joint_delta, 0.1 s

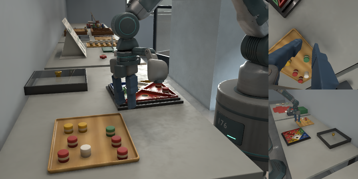R joints 6 31 103 5 49 -34, 557 -39 78, -4 7 -100, -42 90 8, 35. Torso joints 106. Base. Camera 854 653 394, -38 -86 -33, -91 41 0

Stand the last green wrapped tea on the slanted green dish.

R463554403505536536500 B500500500
